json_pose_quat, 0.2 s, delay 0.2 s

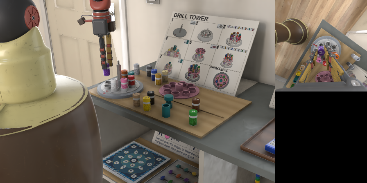R 494 251 133, 0 0 -100, 81 59 0, 25. Base. Camera -297 -745 550, 64 66 -40, 71 -71 -5
{"arm": {"position": [0.494, 0.251, 0.133], "rotation": [0.001, -0.455, -0.891, 0.001], "gripper": 0.025}, "base": [0.000, 0.000, 0.000]}

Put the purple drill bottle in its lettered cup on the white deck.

{"arm": {"position": [0.495, 0.251, 0.094], "rotation": [0.001, -0.455, -0.891, 0.000], "gripper": 0.017}}
